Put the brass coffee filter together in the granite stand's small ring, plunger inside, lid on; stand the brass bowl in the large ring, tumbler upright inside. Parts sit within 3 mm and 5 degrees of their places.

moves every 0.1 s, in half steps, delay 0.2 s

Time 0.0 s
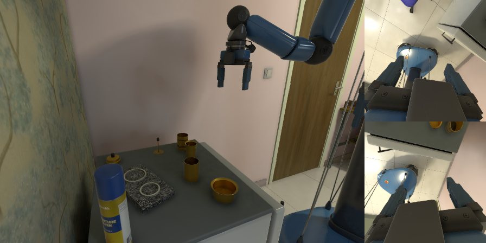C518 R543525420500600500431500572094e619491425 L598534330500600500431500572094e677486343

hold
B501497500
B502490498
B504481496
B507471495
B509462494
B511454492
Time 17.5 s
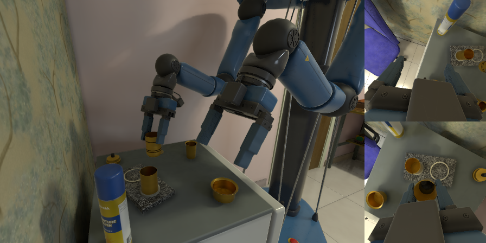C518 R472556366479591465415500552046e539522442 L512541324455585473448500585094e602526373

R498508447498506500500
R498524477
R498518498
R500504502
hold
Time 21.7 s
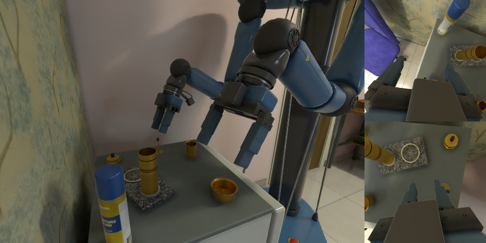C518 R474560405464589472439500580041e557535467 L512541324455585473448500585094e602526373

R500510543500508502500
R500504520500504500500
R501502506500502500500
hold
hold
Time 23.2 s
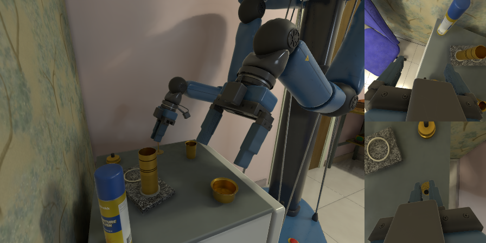C518 R468575415460588475447500585010e559536470 L512541324455585473448500585094e602526373

R500484500
R500462498
R500436488500498500500
R501418474500496500500
R503418452500494500500
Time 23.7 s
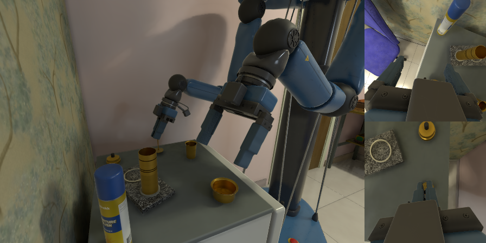C518 R468570414460588475447500585008e558535468 L512541324455585473448500585094e602526373

R503430431500492500500
R502444417500490500500
R504456409500488500500
R505458405500488500500
R504460407500488500500
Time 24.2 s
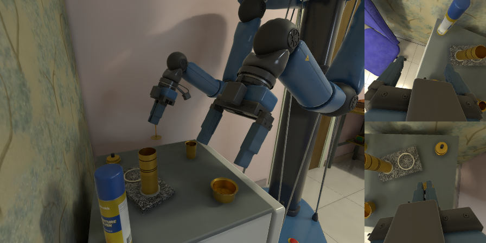C518 R469551397462588472441500581008e548531457 L512541324455585473448500585094e602526373

R504460407500488500500
R505458405498488500500
R502458407498486500500
R504462409500486500500
R505478415500488500500
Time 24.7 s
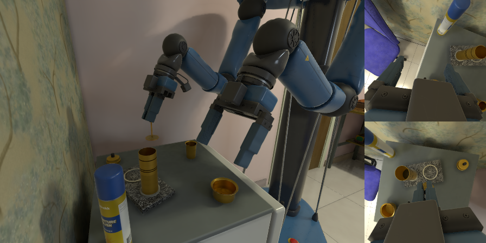C518 R470540370466588468432500573008e539521440 L512541324455585473448500585094e602526373

R504494427498492500500
R503514456498494500500
R501528484
R500520500
R500506502
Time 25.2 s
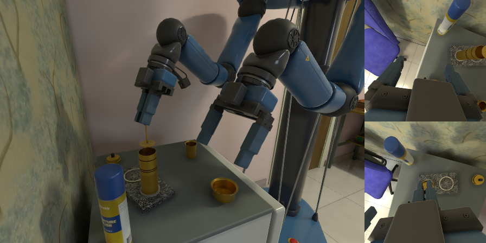C518 R470538352469589465426500567008e536514431 L512541324455585473448500585094e602526373

R500500502
hold
hold
R500504502
R500510502
